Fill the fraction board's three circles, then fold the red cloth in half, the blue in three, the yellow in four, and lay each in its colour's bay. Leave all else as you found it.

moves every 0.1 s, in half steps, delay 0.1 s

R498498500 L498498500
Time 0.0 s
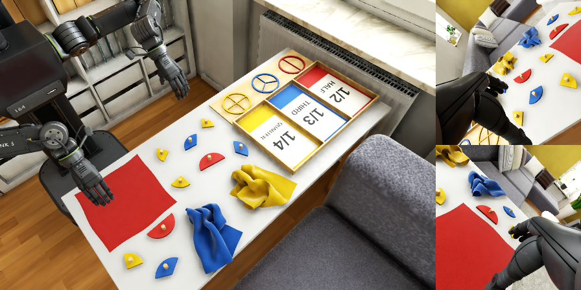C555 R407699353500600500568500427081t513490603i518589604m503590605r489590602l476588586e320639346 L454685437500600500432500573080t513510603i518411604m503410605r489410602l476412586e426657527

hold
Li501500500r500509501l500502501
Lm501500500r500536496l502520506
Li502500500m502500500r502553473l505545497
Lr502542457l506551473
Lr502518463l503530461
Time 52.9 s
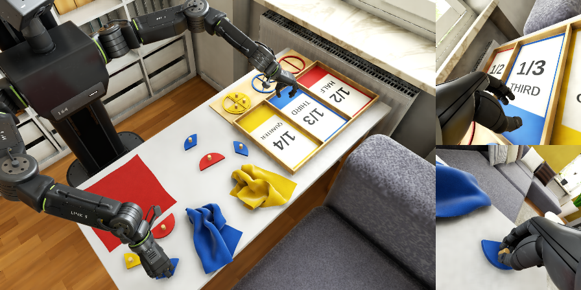C555 R455726304500600500564500423004t513532605i520548605m506549606r492534553l482533548e368664343 L555714456503600504400503492028t512481605i520441605m505440605r492466555l482467550e475658503

Rr500500498
Rr500500498l500500498
hold
Rr500500498l500500498
R496496499 L496496499
R496490501 L491492494500504500500
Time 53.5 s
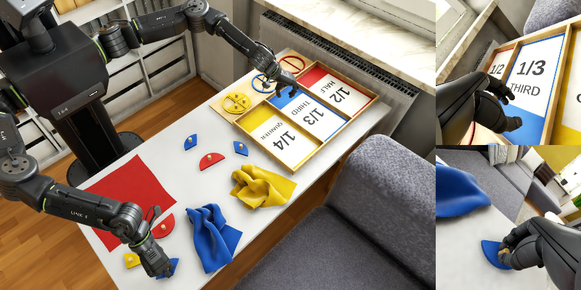C555 R455726304500600500564500423004t513532605i520548605m506549606r492533550l482533545e368664343 L555714456503600504400503492028t512481605i520441605m505440605r492466555l482467550e475658503

R496478501r500501498l500501499 L482488487498508502500
R495460505 L468478474496514501500
R491442505 L456470462495520503500
R481434507 L440466447495526503500
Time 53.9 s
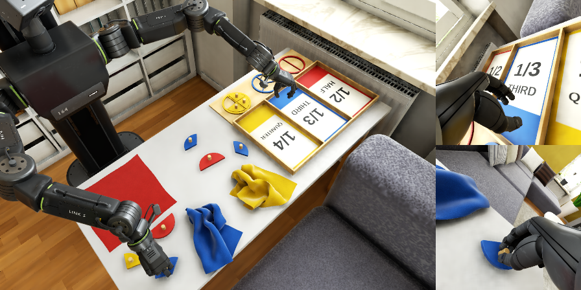C555 R454723304500600500564500423004t513532605i520548606m506549606r492534548l482534544e368663343 L553713453502600503400502497028t512481605i520441605m505440605r492466555l482467550e474658504

R466438506500498500500 L428466434495530505500
R444452506500496500500m499493496r499501499l500501499 L414474422497534504500
R426466505e425460466 L404482412497534504500e497490504
R411478507502494502500 L395488406498534502500e501488494
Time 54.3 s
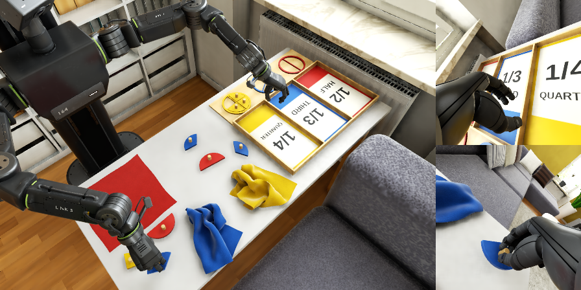C555 R449714305500600500565499424004t513532605i520548606m505549606r492535547l482535543e362657340 L542708443501600501401501512028t512481605i520441605m505440605r492466555l482467550e473657507

R404484505 L391492403498534502500e505486485
R399490506502494502500 L390494401500536502500e506484479
R399490506502494500500 L388496401500536502500
R397490506500494500500 L388496399500536502500
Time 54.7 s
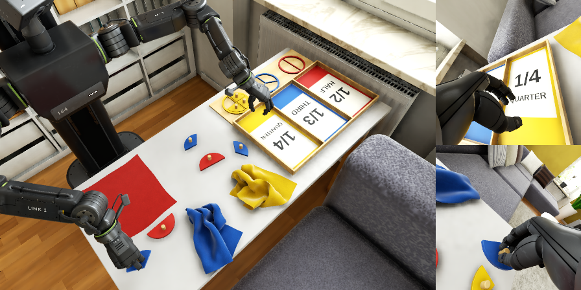C555 R436711306500600499567500426004t513532605i520548605m505549605r491535547l482535543e348652335 L526707429501600500405501530028t512481605i520441605m505440605r492466555l482467550e473655506

R397490506502494500500 L388496401500534500500
R397490506502494500500 L390496401500534500500
R399490506502494500500 L390496401500534500500e513478437
R399492506500494500500 L390496401500536502500
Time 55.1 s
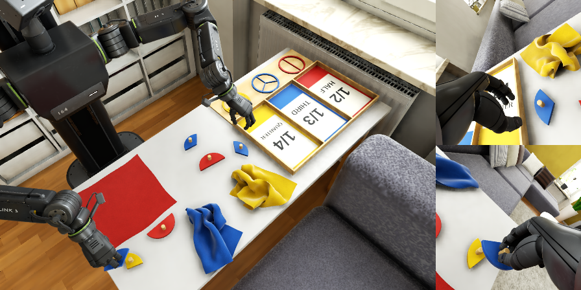C555 R420710307500600500569500428004t513532605i520548605m505549605r491535547l482535543e332650332 L510707414501600500411501546028t512481605i520441605m505440605r492466555l482467550e475653500

R401492507500494502500 L390496399500536502500
R410492506502494502500 L392496399500536502500
R422494506 L397498396498536502500
R444496504502496500500 L402500391498536502500e503484403
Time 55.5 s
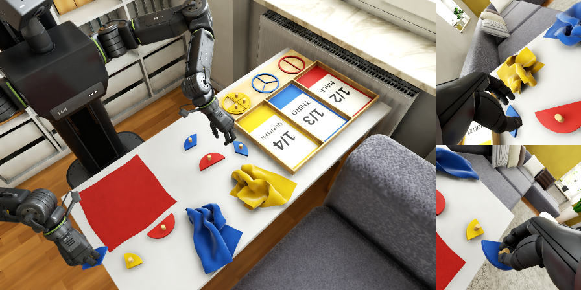C555 R406709308500600499571499430004t513532605i520548605m505549605r491535547l482535543e316651332 L494706398501600501422500562028t512481605i520441605m505440605r492466555l482467550e477650490

R465496502 L408504388498536502500e498484396
L411504385500536500500
L416506381500536500500
L416506381498536500500
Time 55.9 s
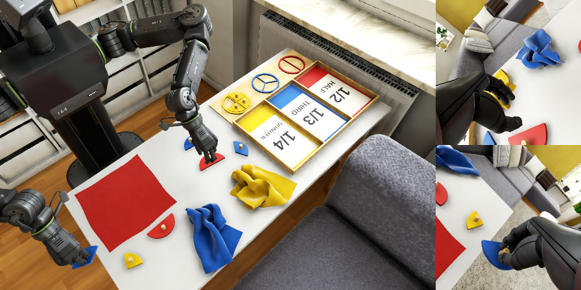C555 R401708308500600500572500431004t513532605i520548606m505549605r491535547l482535543e309652333 L480707381500600501435500576028t512481605i520441605m505440605r492466555l482467550e477648475

L416506381498536500500e476504386
Ri498494497m500494497r500501500e506494501 L416506381498536500500e470506385
L416506381498536500500e463508388
L416506379498536500500e457514389
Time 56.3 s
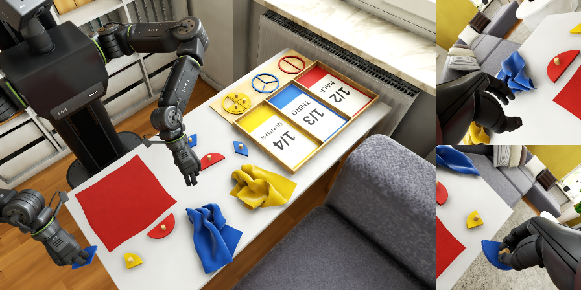C555 R400709308500600500572500431004t513532605i520548605m505549605r491535547l482535543e309652333 L467708363500600501450499587028t512481605i520441605m505440605r492466555l482467550e474648457

R500498502 L418506382498534502500e451520390
L424512389498532502500e448526395
L435520399498528500500
L454534419496520499500
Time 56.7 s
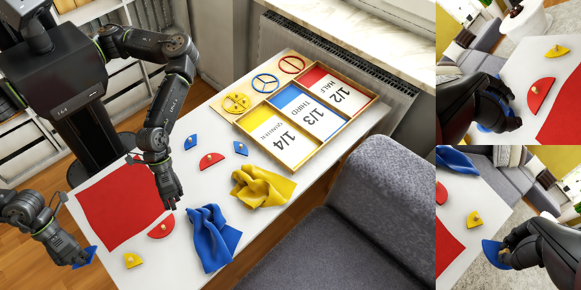C555 R400709308500600500572500431004t513532605i520548605m505549605r491536547l482535543e309651333 L455710345500600501466499594028t512481605i520441605m505440605r492466555l482467550e467650440

L471548436496512499500
L486558455
L496560467498502500500
L500556480
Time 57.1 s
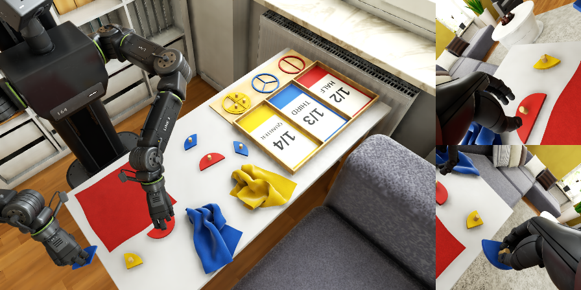C555 R400709308500600500572500431004t513532605i520548605m505549605r491536547l482535543e309651333 L449716335500600501473499596028t512481605i520441605m505440605r492466555l482467550e461656430

L502550490
L503540496
L502528500
hold
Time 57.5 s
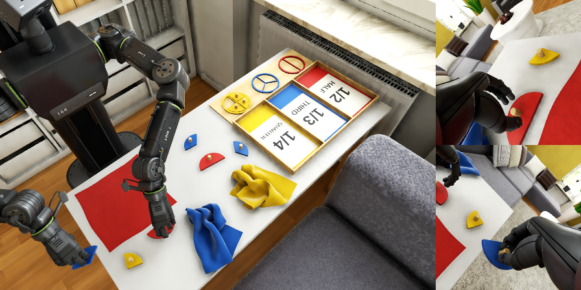C555 R400709308500600500572500431004t513532605i520548605m505549605r491536547l482535543e309651333 L449724332500600501473499596028t512481605i520441605m505440605r492466555l482467550e458661427

hold
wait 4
R501498504 L501498504
hold
L503498505
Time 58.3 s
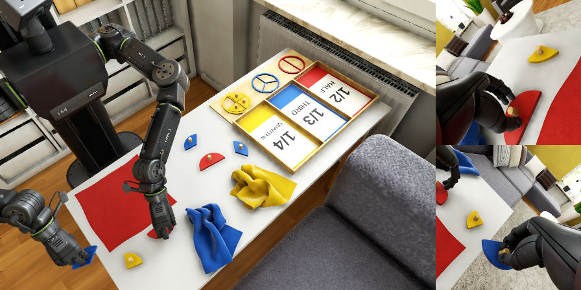C555 R400709308500600500572500431004t513532605i520548605m505549605r491536547l482535543e309651333 L450726332500600500473500596028t512481605i520441605m505440605r492466555l482467550e458663427

L501498504
hold
hold
L499500506t500495500i500503500m500503500
Lt500493500i500505500m500505500
